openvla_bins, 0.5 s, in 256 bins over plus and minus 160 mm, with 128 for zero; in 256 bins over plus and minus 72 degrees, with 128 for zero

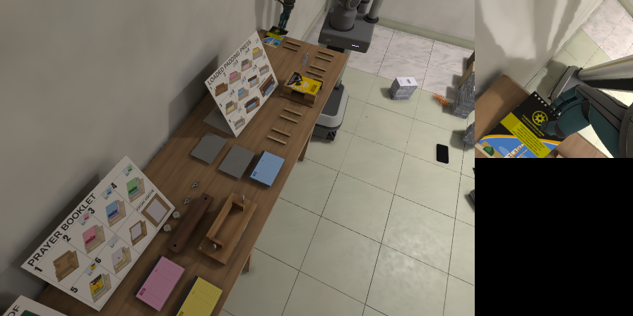R 256 -785 1824, -41 89 22, 38 -5 92, 19, tips 13 24 105, 18 55 105, 4 55 105. Base. Camera 1097, 0 -57 -82

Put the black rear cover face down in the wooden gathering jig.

115 119 81 139 134 124 60 128 128 128 128 128 128 128 128 128 128 128 128
